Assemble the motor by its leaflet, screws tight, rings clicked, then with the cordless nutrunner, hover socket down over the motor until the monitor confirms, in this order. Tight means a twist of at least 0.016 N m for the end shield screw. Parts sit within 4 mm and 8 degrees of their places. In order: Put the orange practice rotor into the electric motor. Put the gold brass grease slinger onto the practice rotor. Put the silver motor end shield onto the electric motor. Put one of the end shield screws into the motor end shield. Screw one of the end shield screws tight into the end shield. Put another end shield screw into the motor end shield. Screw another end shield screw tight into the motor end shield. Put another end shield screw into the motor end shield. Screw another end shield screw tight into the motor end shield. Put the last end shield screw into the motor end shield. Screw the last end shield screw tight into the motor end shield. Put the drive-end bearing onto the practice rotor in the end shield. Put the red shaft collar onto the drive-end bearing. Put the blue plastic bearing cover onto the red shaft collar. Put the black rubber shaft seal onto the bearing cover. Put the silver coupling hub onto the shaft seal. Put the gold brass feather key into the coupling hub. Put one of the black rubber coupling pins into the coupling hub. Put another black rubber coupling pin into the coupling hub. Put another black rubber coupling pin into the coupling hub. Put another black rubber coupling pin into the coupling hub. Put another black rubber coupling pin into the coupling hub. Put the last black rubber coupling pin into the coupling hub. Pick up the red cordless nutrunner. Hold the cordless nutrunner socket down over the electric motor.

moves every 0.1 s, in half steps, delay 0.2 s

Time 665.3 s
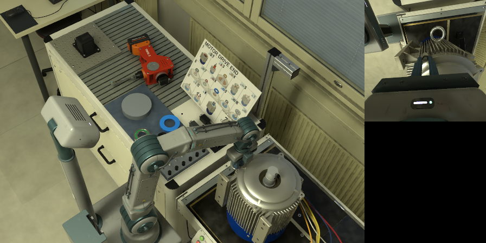C553 R561862468500600500575500566016e483786433

R500500500500392500500
R499500498501430502500
R499498498500472500500
hold
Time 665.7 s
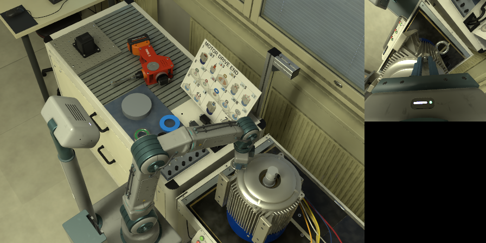C553 R561862469500600500503500600016e483786433

R501500502500500500500
R500500500500500500484
hold
R500500500
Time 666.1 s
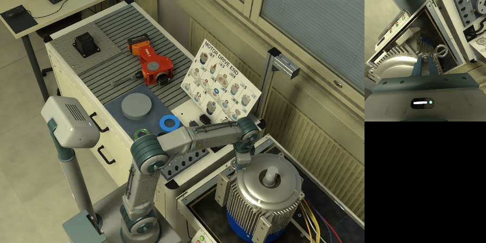C553 R561862468500600500490500600016e483786433

hold
R499500498500508500500
R499500498500546500500
R499500498500590500500
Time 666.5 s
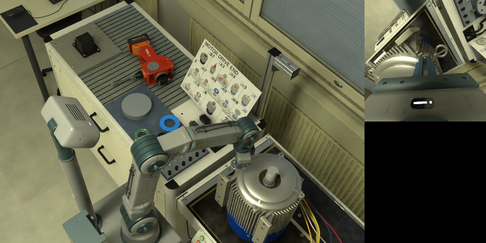C553 R561862469500600500490500600009e483786433

R499500498500612500500
R499500498500616500500
R499500498500616500500
R499500498500616500500
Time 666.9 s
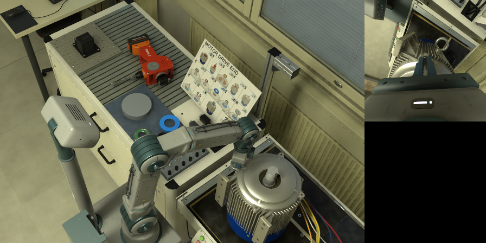C553 R561862469500600500541500591009e483786433

R499500498500616500500
R499500498500616500500
R499500498500618500500
R499500498500612500500
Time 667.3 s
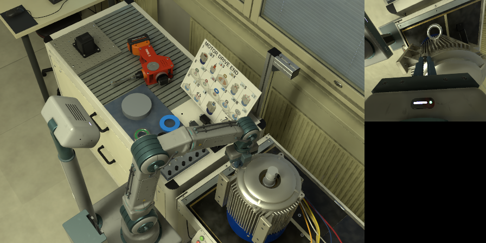C553 R561862469500600500595500531009e483786433

R499500498500586500500
R499500498500558500500
R499500498500542500500
R499500498500538500500
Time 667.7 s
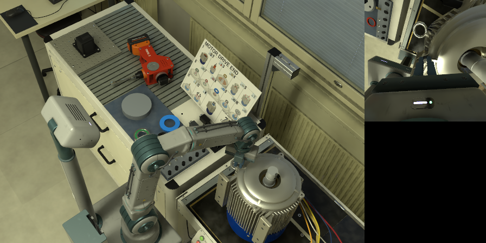C553 R561862469500600500590500457009e483786434

R499500498500538500500
R499500498500544500500
R499500498500568500500
R499500498500594500500
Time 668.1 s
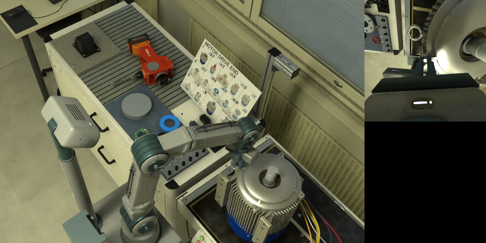C553 R561862469500600500574500433009e483786434

R499500498498592501500
R499500498498576501500
R499500498500564500500
R499500498499562498500
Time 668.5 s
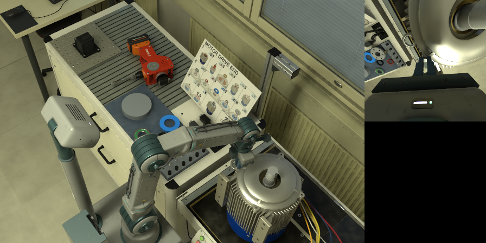C553 R561862469500600500526500403009e483787434

R499500498500562500500
R499500498500560500500
R499498498500546500500
R499498498500532500500
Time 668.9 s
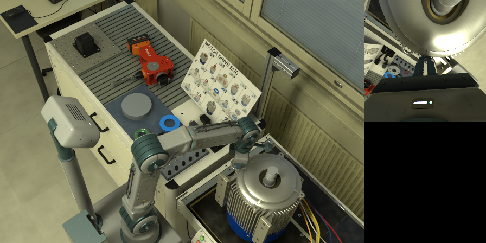C553 R561862469500600500481500402009e483787434

R499498498500524500500
R499498498500520500500
R499498498500520500500
R499498498500524500500
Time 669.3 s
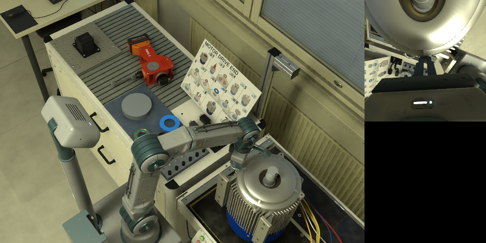C553 R561862469500600500455500411009e483787434

R499498498499538498500
R499498498499552498500
R499498498500560500500
R499498498500562500500
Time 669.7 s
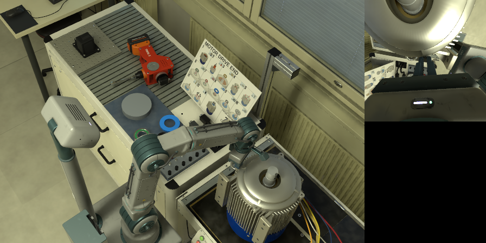C553 R561862469500600500439500421009e483786434

R499498498500564500500
R499498498500564500500
R499498498500562500500
R499498498500562500500
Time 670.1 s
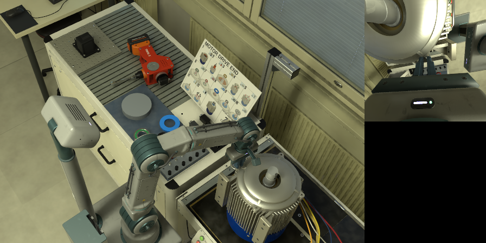C553 R561862469500600500411500455009e483786434

R499498498500562500500
R499498498500564500500
R499498498499564498500
R499498498499560498500
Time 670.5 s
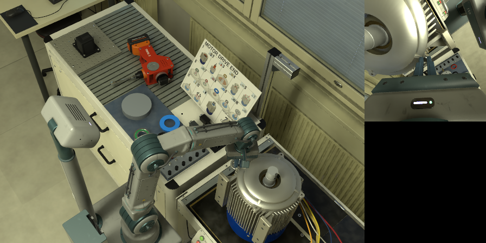C553 R561862469500600501400500498009e483786434

R499498498500546500500
R499498498500530500500
R499498498500522500500
R499498498500520500500
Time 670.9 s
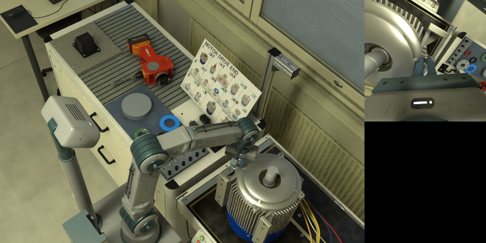C553 R561862469500600501408500539009e483786434

R499498498498520501500
R499498498498520501500
R499498498500514500500
R499500498500494500500
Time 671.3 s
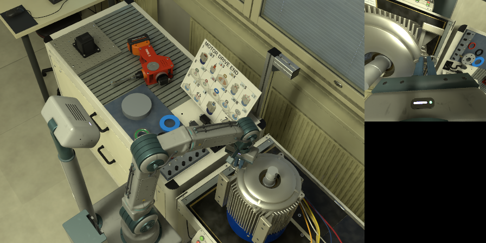C553 R561862469500600500415500552009e483786434

hold
hold
hold
hold
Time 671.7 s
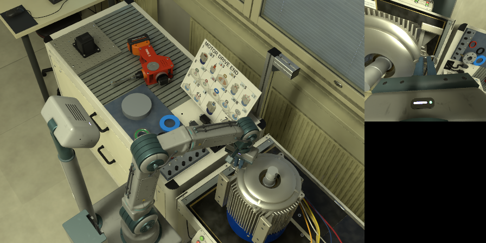C553 R561862469500600500415500553009e483786434

R500500500500514500500
R500500500500524500500
R500500500500520500500
hold
hold
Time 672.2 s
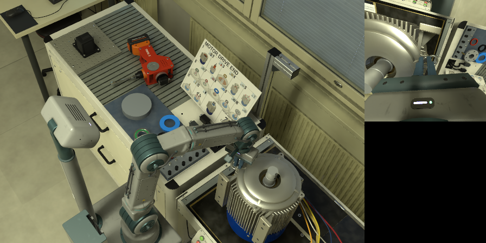C553 R561862469500600500420500560009e483786434

R500500500500502500510
R500500500500502500507
hold
hold
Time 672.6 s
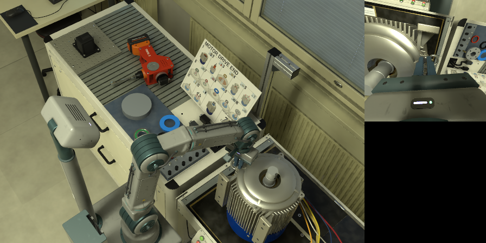C553 R561862469500600500422500562016e483786434

R500496500
R500482500
R500468500500498500500
R499464502500488500500
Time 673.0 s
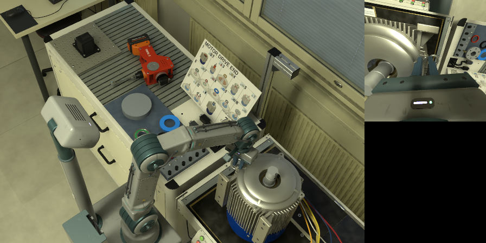C553 R561862469500600500422500563016e483786434

R497468505500478500500
R498480507500468500500
R496492507500462500500
R494498510500460500500
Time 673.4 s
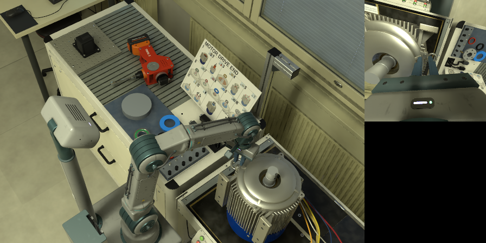C553 R561855469500600500417500556016e482786433

R493500512500458500500
R491500515500458500500
R490500517500460500500
R489500520500460500500
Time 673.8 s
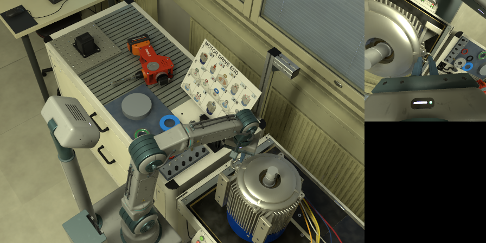C553 R560854471500600500405500531016e481786433

R487502522500460500500
R486502524500460500500
R484502527500460500500
R482502527501458502500
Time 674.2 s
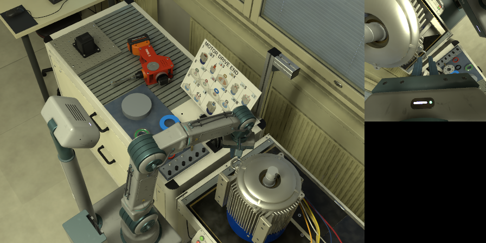C553 R558854475501600500400501502016e481786434

R480502528499458502500
R479502530500460500500
R477502531500460500503
R475504529500460500500
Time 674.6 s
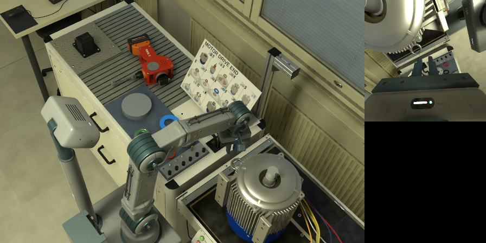C553 R554855480500600500404500472016e481786434

R477506529500460500500
R477508529500460500500
R477512529500458500500
R474516527500458500500
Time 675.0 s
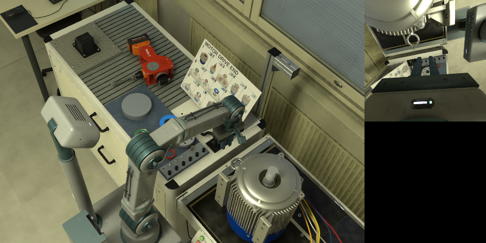C553 R549856487500600500416500446019e480786435

R474520526500460500500
R474522526501460502500
R476526525501460502500
R475532523500460500500
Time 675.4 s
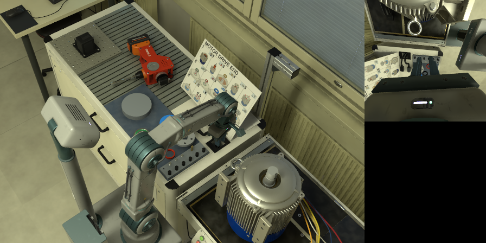C553 R544859492500600500436500423019e479786435

R473538522500460500500
R471542522500458500500
R473546522500458500500
R471548522500460500500
